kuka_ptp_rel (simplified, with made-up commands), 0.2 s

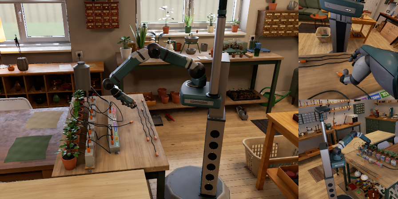R joints -26 57 73 88 -131, 490 173 137, 3 -49 -87, -97 19 -14, 18, tips 17 24 107, 17 70 108, 6 44 74. Torso joints 715. Base. Camera -10 1789 909, 20 -90 -39, -98 -22 1

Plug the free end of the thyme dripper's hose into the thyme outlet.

PTP_REL {A1 0.21, A2 8.64, A3 -7.10, A4 2.83, A5 -1.85}
GRIP(17.9)
